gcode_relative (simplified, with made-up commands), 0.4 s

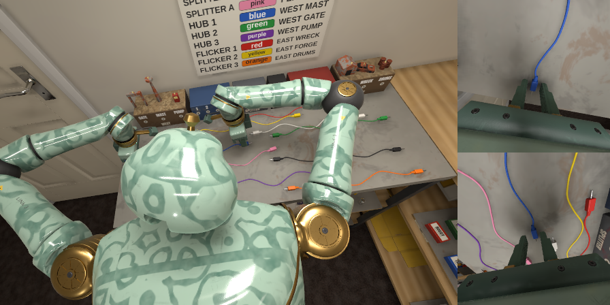R 502 -141 39, 0 -17 -98, 100 -1 0, 26. L 506 249 19, 0 17 -99, -100 1 0, 26. Base. Camera 68 -95 692, 51 2 -86, -13 -99 -9

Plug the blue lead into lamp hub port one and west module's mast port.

T2 G91 G1 X-0.6 Y0.5 Z-3.3
